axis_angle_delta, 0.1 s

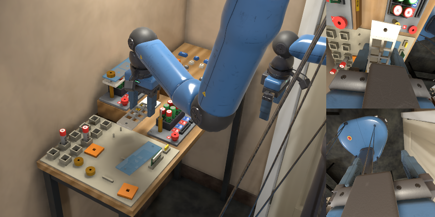R 151 -216 98, 0 0 -100, 0 -100 0, 94. L 450 55 120, 0 1 -100, -100 -6 0, 52. Base. Camera -169 864 876, 45 -67 -60, -82 -58 3

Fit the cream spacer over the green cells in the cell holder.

right position: 0.0 0.0 0.0
left position: -0.9 -4.9 -0.1; rotation: -0.71 0.61 0.35 0.4; gripper: 4.8
